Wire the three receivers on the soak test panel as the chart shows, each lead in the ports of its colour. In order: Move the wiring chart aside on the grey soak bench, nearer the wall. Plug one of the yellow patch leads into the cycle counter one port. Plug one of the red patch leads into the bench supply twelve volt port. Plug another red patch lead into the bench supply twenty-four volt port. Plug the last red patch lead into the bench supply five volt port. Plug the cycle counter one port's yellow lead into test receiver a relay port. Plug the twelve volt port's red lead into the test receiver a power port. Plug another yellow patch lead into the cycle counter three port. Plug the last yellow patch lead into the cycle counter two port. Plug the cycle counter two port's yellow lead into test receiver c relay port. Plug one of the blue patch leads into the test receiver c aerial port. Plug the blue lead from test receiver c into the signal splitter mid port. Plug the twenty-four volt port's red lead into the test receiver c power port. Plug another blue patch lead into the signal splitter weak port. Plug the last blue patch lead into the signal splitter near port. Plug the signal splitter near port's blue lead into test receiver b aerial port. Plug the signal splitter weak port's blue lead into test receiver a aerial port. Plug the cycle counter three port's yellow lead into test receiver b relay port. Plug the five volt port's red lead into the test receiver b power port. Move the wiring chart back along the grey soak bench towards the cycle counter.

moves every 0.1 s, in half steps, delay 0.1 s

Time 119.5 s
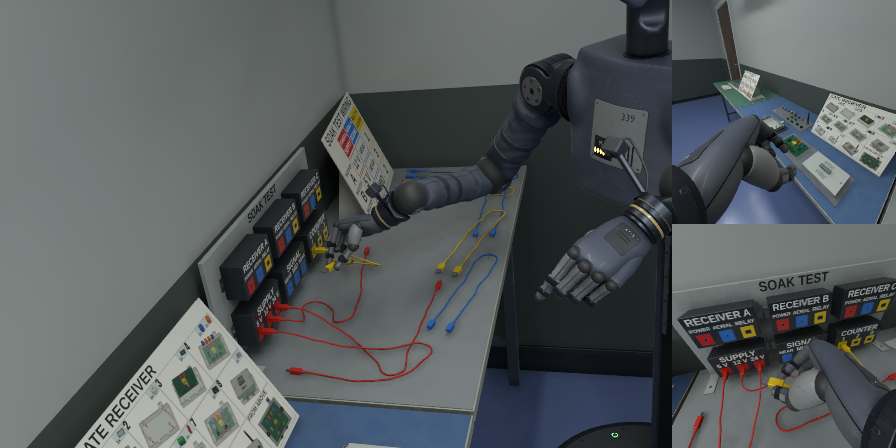C525 R469695629444572459434492575003t516533625i516557626m506545562r490543556l478542551e568684685 L551637478440575527560521577011t515471624i515435626m506457574r490459566l478461560e659654470

R492470490502538500500e461520429
R485472485500538500500e453512426
R483474481498538498500t503523492i504477490
R481476479498538498500t503521493i503479492
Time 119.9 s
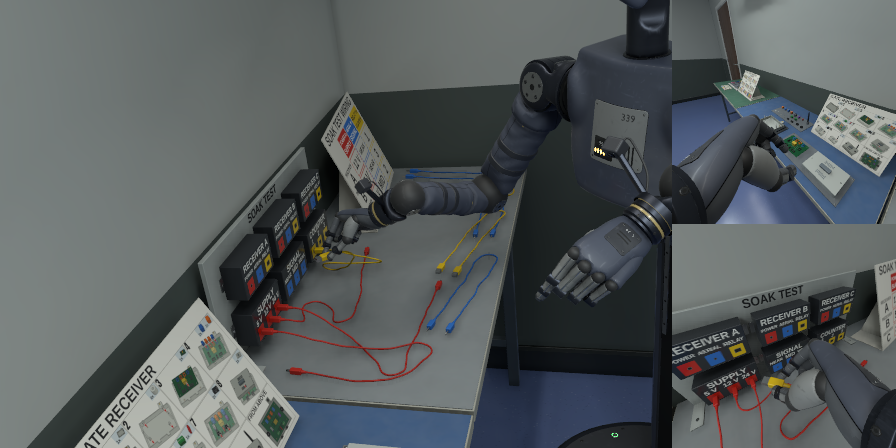C525 R467689628434572477458491590003t516533625i516557626m506545562r490543556l478542551e561688670 L551637478440575527560521577011t515471624i515435626m506457574r490459566l478461560e659654470

R481476477498538498500t503514496i502486495
R481476475498538498500t503513496i498484494
R481476477498538498500t506513496i493484493e462486403
R479476479496538498500i500484494e474486393
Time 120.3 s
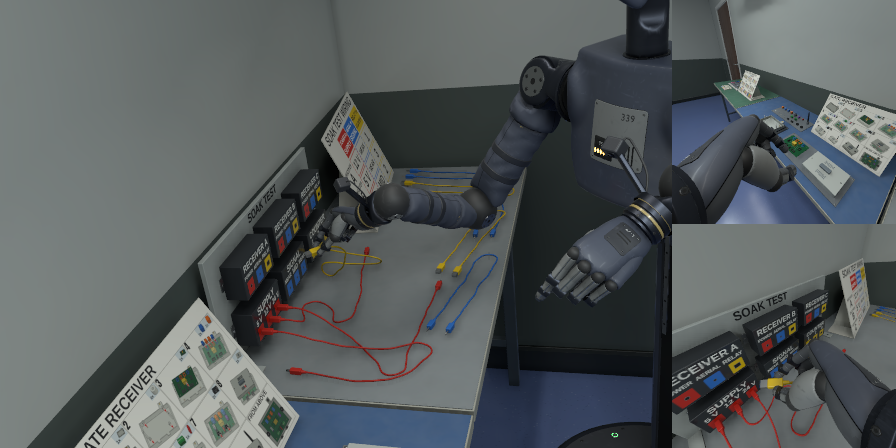C525 R463683624431572495485493599003t515533625i519557627m506545562r490543556l478542551e551687652 L551637478440575527560521577011t515471624i515435626m506457574r490459566l478461560e659654470

R475478481494538498500i502486495e474478395
R473482485494538498500e467466415
R470492491496538498500t500515495
R466502495496536500500
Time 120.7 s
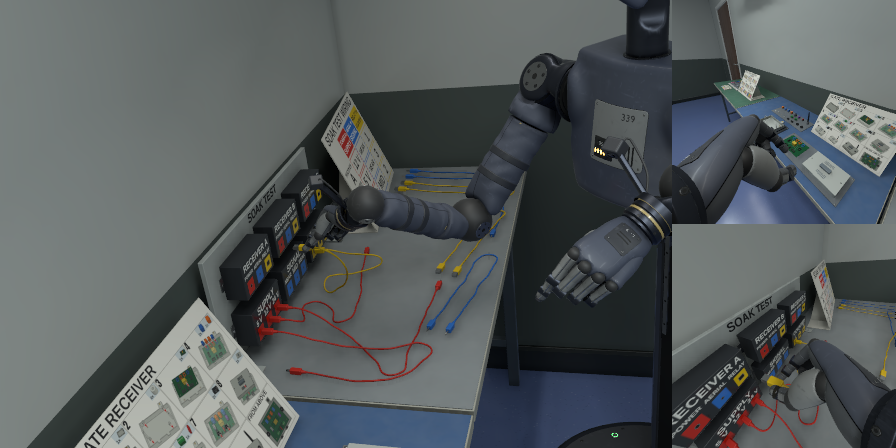C525 R458679621433574511513497599004t520532625i516557626m506545562r490543556l478542551e545682631 L551637478440575527560521577011t515471624i515435626m506457574r490459566l478461560e659654470

R464518501496526500500
R464530505496516500500t499514496
R466536509498508500500
R472532509t499516495i503483494
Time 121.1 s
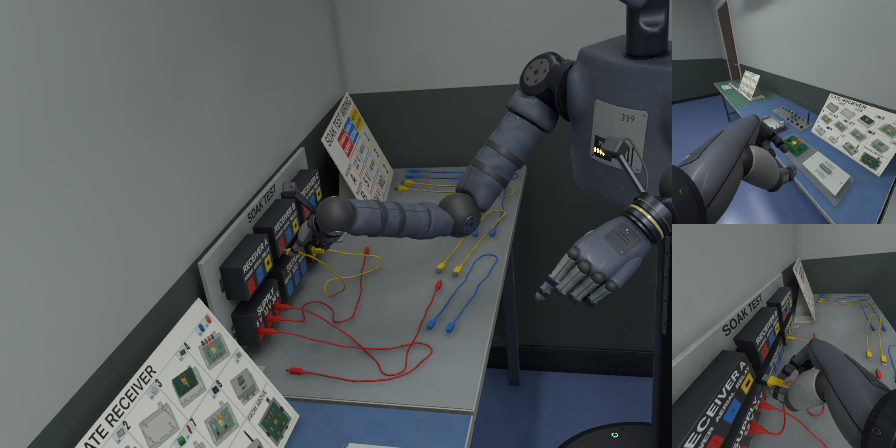C525 R451681621437574522532499595003t519533625i516557626m506545562r490543556l478542551e538674622 L551637478440575527560521577011t515471624i515435626m506457574r490459566l478461560e659654470

R480526509t500519494i503481493
R488516506t500517495i503483494
R494506502t500514496i503486495
hold
